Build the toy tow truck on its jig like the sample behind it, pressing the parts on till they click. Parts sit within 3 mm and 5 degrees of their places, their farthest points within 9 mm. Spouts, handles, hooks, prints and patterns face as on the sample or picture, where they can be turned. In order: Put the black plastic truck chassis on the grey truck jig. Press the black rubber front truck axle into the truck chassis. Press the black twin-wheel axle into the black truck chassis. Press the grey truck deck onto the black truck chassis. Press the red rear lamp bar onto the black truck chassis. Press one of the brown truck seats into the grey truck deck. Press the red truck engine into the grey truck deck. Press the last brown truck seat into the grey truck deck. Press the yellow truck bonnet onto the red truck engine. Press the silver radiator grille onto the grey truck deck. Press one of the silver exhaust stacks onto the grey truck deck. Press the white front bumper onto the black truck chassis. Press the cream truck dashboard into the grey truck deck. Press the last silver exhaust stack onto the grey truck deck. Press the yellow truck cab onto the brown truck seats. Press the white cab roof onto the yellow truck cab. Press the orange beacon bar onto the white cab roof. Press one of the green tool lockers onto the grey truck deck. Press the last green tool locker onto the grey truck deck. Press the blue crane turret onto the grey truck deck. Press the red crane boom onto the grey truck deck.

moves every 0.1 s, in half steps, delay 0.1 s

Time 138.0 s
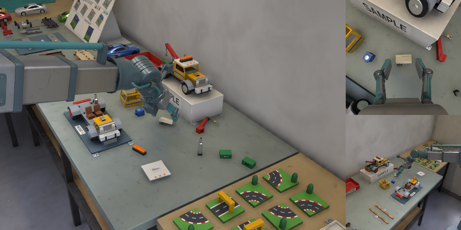C532 R494645486522583551591500460060e463592441

R501530503
R499530502
R500524500500498500460
R500514500500498500460
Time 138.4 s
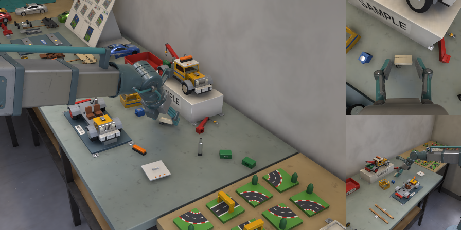C532 R494650487522583551591500460060e464595442

R501508498500500500460
R500504500500500500460
R500502500498500499460
R500502500498500499490
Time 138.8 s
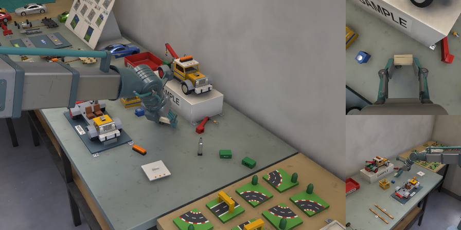C532 R494651487522583551592501460045e464597441

R500502500498500499490
R500502500500500500490
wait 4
R500490500
R498472499499502502500
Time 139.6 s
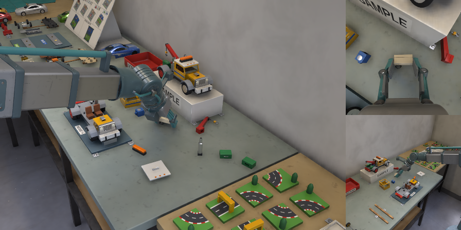C532 R494651487522583551592500460045e464597441

R489440499502512510500
R476414495503524521500
R456394490508542539500
R441390485509560555500
